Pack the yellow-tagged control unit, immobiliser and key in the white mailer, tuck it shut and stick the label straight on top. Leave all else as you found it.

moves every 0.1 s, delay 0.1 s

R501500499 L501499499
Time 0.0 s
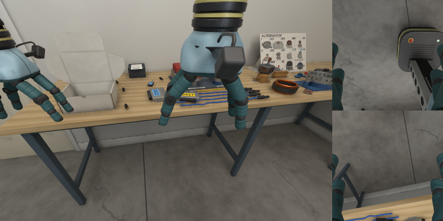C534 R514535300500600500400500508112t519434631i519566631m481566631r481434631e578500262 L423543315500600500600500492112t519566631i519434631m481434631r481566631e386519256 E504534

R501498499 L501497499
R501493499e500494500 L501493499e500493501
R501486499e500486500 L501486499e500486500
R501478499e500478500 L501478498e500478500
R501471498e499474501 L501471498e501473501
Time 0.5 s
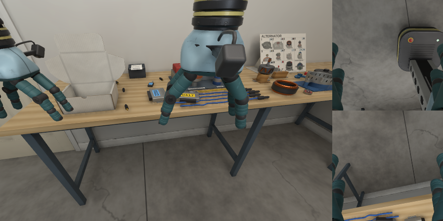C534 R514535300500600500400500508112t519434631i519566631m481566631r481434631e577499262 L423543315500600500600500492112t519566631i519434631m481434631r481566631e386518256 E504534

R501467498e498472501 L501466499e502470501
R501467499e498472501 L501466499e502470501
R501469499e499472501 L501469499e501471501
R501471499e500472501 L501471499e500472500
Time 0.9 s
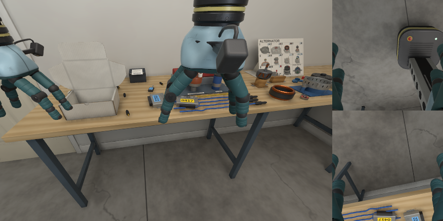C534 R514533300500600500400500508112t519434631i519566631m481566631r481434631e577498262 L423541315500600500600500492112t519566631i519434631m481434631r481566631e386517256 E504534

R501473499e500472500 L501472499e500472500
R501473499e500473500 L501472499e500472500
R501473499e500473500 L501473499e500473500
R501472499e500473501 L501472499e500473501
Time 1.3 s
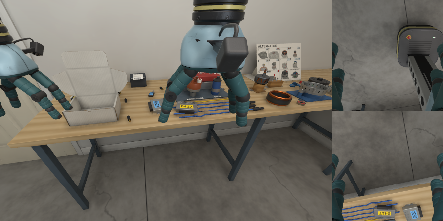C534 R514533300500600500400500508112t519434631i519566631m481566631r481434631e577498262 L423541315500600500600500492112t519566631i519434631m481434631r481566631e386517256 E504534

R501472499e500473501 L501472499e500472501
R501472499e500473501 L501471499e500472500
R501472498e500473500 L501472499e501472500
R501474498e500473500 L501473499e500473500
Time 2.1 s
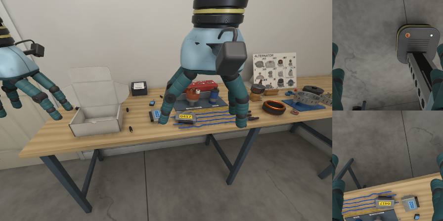C534 R514535300500600500400500508112t519434631i519566631m481566631r481434631e578499262 L423543315500600500600500492112t519566631i519434631m481434631r481566631e386519256 E504534

hold
hold
R509506505500499500500 L513499493t500490500i500510500m500510500r500490500e501501504
R519514512500498500500 L526499487t500488500i500512500m500512500r500488500e501503508
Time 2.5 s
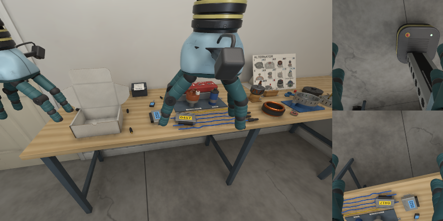C534 R515535300500600500400500508112t519434631i519566631m481566631r481434631e578500262 L424543315500600500600500492111t519563631i519436631m481436631r481564631e386519256 E504534

R531525521500497500500 L542499480t500489500i500511500m500511500r500489500e503503513
R541532528500496500500 L554499475t500497500i500506501m500506501r500494501e508497514
R547538533500495500500 L563499470t500484501i500525501m500525501r500475501
R549541535501495500500 L567499467t500495501i500507501m500507501r500493501
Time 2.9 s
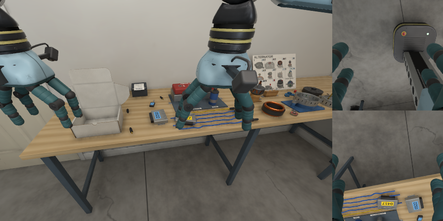C534 R526545309500600499400500503112t519434631i519566631m481566631r481434631e586506264 L439543307499600500600501492083t519550632i519451633m481451633r481549633e388518260 E504534

R550542536501495500500e528525507 L567499466t500483499i500525498m500525498r500475498
R550542536501495500500e526525506 L563499468t500506499i500490498m500490498r500510498
R551542536501495500500e523524506 L554499472t500508499
R551542537501495500500e520525507 L543500478
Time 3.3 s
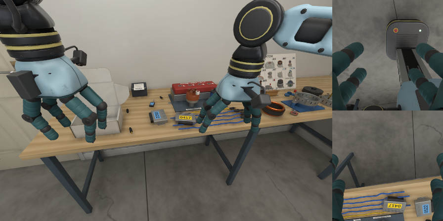C534 R542559321499600500400499497112t519434631i519566631m481566631r481434631e595514267 L460543297499600500600501492076t519547632i519456632m481456632r481544632e396510263 E504534

R550542537501495499500e517525508 L527500486
R550542537501494499500e513525509
R549543537501494499500e510524510
R550543537501495499500e507524511
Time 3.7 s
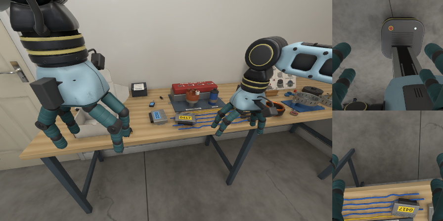C534 R559574334499600499400499491112t519434631i519566631m481566631r481434631e600522269 L466543294500600500600500492086t519551631i519449631m481449631r481551631e399507263 E504534

R550542537501495500500e504524513
R550542537501495500500e500524515
R548541536501495500500
R546538534501495499500
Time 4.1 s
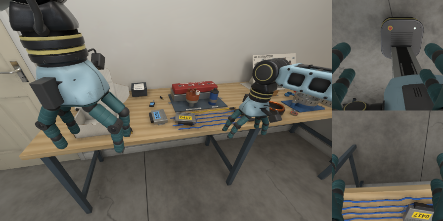C534 R575588346499600499401498485112t519434631i519566631m481566631r481434631e601530274 L466543294500600500600500492086t519551631i519449631m481449631r481551631e399507263 E504534

R539532529502496499500
R530525522502497499500
R518515513
hold
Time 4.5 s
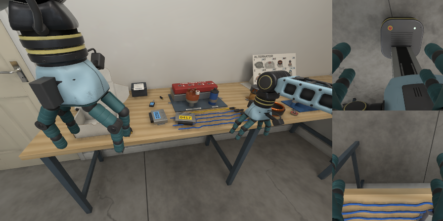C534 R586597354499600499402499481112t519434631i519566631m481566631r481434631e599536278 L466543294500600500600500492086t519551631i519449631m481449631r481551631e399507263 E504534

hold
R500499500
hold
hold
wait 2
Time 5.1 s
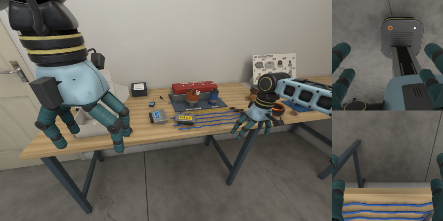C534 R587598355500600500402500481112t519434631i519566631m481566631r481434631e599537279 L466543294500600500600500492086t519551631i519449631m481449631r481551631e399507263 E504534

R499498498 L499499498
hold
hold
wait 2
B502504499
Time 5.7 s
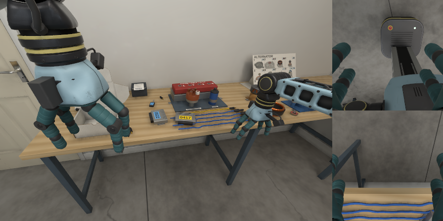C534 R587598355500600501402500481112t519434631i519566631m481566631r481434631e599537279 L466543294500600500600500492086t519551631i519449631m481449631r481551631e399507263 E504534

R499499499 B506510496
R498499500 B510517493
B515524491
L497500500 B519531489
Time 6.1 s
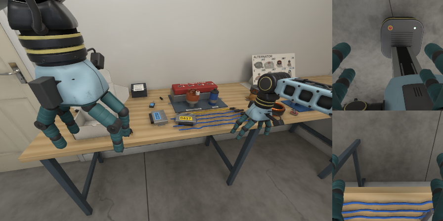C534 R587598355499600501402499481112t519434631i519566631m481566631r481434631e597537280 L466543294500600500600500492086t519551631i519449631m481449631r481551631e397508265 E504534

B523537486
B526542484
B529547482
B532551480
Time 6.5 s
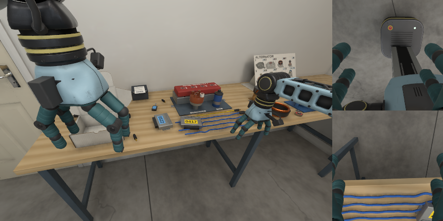C534 R587598355499600501402500481112t519434631i519566631m481566631r481434631e596537280 L466543294500600500600500492086t519551631i519449631m481449631r481551631e397507266 E504534

B534555478
B536558478
B537560477
B539561476
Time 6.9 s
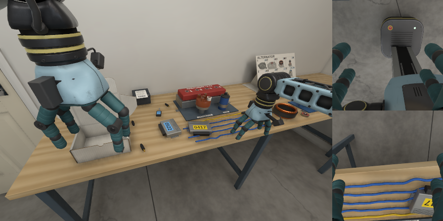C534 R587598355499600501402500481112t519434631i519566631m481566631r481434631e596537280 L466543294500600500600500492086t519551631i519449631m481449631r481551631e396507266 E504534

B539561476
B539561477
B537560477
B536558477
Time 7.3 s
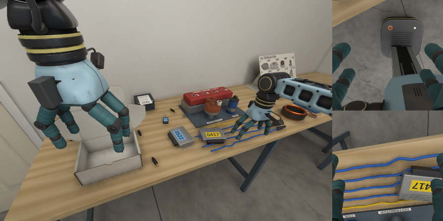C534 R587598355500600500402500481112t519434631i519566631m481566631r481434631e597537280 L466543294500600500600500492086t519551631i519449631m481449631r481551631e397507266 E504534

B534555478
B532552480
B529547482
B527542484
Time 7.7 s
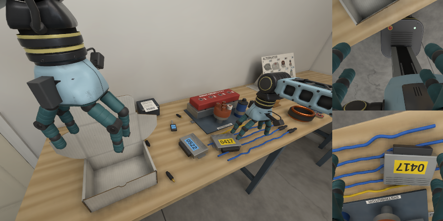C534 R587598355500600500402500481112t519434631i519566631m481566631r481434631e598537279 L466543294500600500600500492086t519551631i519449631m481449631r481551631e398507265 E504534

B523537486
B519531488
B514524491
B510517493
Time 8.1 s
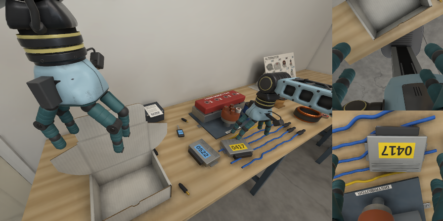C534 R588598354500600500402500481112t519434631i519566631m481566631r481434631e599537278 L466543293500600500600500492086t519551631i519449631m481449631r481551631e399507263 E504534

B506510496
hold
hold
hold
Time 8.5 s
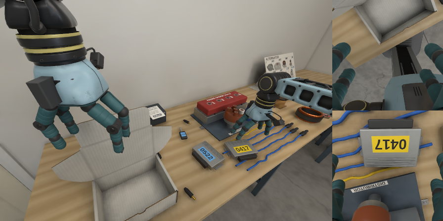C534 R587598355500600500402500481112t519434631i519566631m481566631r481434631e600537278 L466543293500600500600500492086t519551631i519449631m481449631r481551631e400507262 E504534

hold
hold
hold
E497512
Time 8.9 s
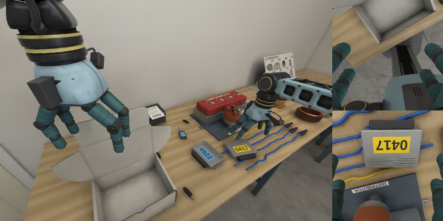C534 R587598355500600500402500481112t519434631i519566631m481566631r481434631e599537279 L466543294500600500600500492086t519551631i519449631m481449631r481551631e399507263 E504534

E491534
E485557
E483564
E487548
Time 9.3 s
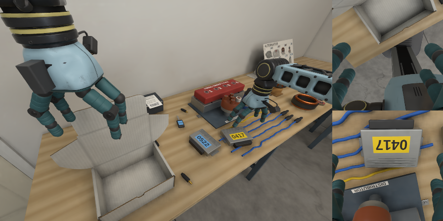C542 R582595360499600501403500477112t519434631i519566631m481566631r481434631e597534284 L464539294500600500600500496086t519551631i519449631m481449631r481551631e398504261 E502543

hold
hold
hold
hold
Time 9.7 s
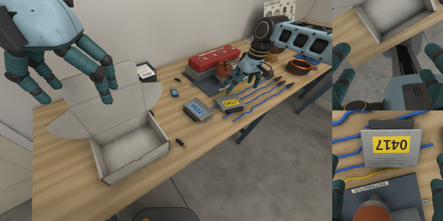C549 R578592364499600500404500474112t519434631i519566631m481566631r481434631e595532289 L462537294500600500600500499086t519551631i519449631m481449631r481551631e397502259 E500550

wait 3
Rt500496498i500504498m500504498r500496498
Rt500486493i500514493m500514493r500486493
Rt500478487i500522487m500522487r500478487
Rt500477485i500524484m500524484r500476484
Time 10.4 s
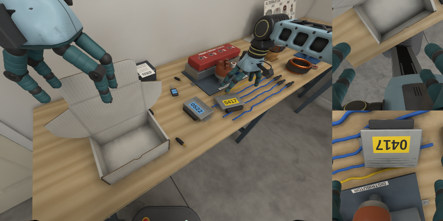C550 R578592364499600500404500474112t519421624i519577625m481577625r481423625e595532289 L462537294500600500600500499086t519551631i519449631m481449631r481551631e397502259 E500550

Rt500485488i500517487m500517487r500483487
hold
hold
hold
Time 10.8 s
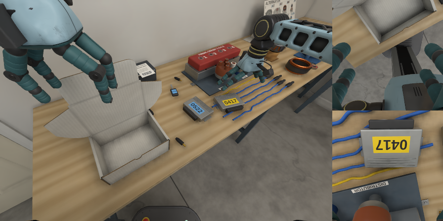C550 R578592364499600500404500474112t519408614i519593614m481593614r481407614e595532289 L462537294500600500600500499086t519551631i519449631m481449631r481551631e397502259 E500550

R498512497t500505503i500495504m500495504r500505504 L501489507502494498500
R497525496t500506504i500494504m500494504r500506504 L501479517503488496500
R496537495t500506504i500494504m500494504r500506504 L495471529504480493500
R496542495499500499500t500506503i500494503m500494503r500506503 L485472537503473491500
R496541496t500505503i500494503m500494503r500506503 L466483541501468490500e491507499
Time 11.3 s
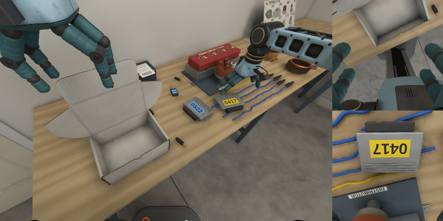C550 R577600364500600500404500474112t519415619i519587618m481587618r481413618e596535290 L461530301505600503599495514086t519551631i519449631m481449631r481551631e398501259 E500550

R496537497t500505503i500494503m500494503r500506503 L450495543499465490500e482517501
R498532498t500505504i500494504m500494504r500506504 L438504544497463489500e477525503
R499527498i500494504m500494504r500506504e497511504 L434508544496463489500
R500518499t500506503e497507503 L435513542495463489500
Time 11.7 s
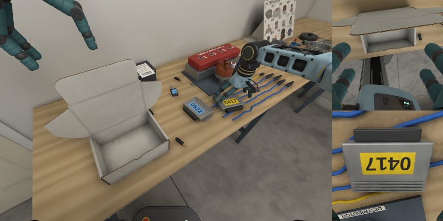C550 R576613363501600499404500474112t519421624i519579623m481579623r481421623e595540291 L446528316516599505584484551086t519551631i519449631m481449631r481551631e392507260 E500550

R500509499t500507504i500496503m500496503r500504503e497502502 L438518538494463490500
Ri500496503m500496503r500504503 L445528531492462493500
R500500499i500496503m500496503r500504503 L452538524491462497500e487521504
R500500499t500504502i500495503m500495503r500505503 L461551515490461502500e485525502
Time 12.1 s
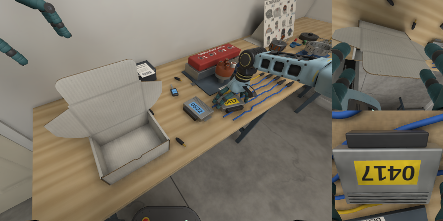C550 R576616363500600499404500474112t519428627i519575626m481575626r481425626e595540291 L429533327524597506558481579086t519551631i519449631m481449631r481551631e388512260 E500550

Rt500504502i500495503m500495503r500505503 L469561508490461506500e483528499
Rt500504502i500495503m500495503r500505503 L475569501491460508500e482530497
R500500498t500498500i500495503m500495503r500505503 L478573498491460508500e483531496
R500501498t500498499i500495502m500495502r500505502 L479576496493460508500e485532497
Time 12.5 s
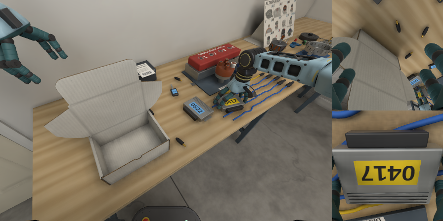C550 R576617363500600500404500474112t519431629i519570629m481570629r481430629e595541291 L417552332518598504517493598086t519551631i519449631m481449631r481551631e383521260 E500550

Rt500504501i500494502m500494502r500507502 L479576496493460509500e487533498
Rt500514505i500479506m500479506r500522506 L480575496495461509500e490531499
R501499499t500522506i500465506m500465506r500536507 L482570496496463509500e492529500
R500492499t500524505i500461505m500461505r500540506 L486556497497470507500
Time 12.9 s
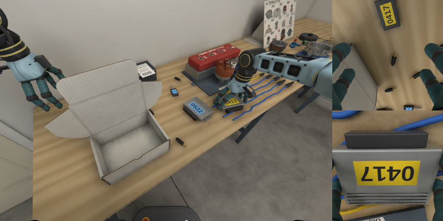C550 R576617363500600500404500474112t519432630i519566631m481566631r481432630e595541291 L409580331506600501467501594086t519551631i519449631m481449631r481551631e377535259 E500550

R500483499t500523505 L490539497498479505500
R500471499 L494521498500488503500
R500461498i500462505m500462505
R500452498
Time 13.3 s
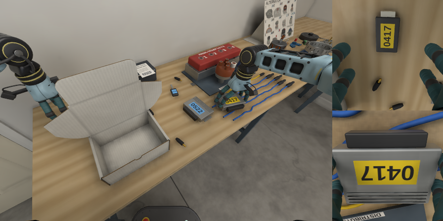C550 R576611362500600500404500474112t519433630i519565631m481565631r481433630e596538290 L405594330500600500445500584086t519551631i519449631m481449631r481551631e376538258 E500550

R500447499
R500450499e496481497
R500459499
R500473498
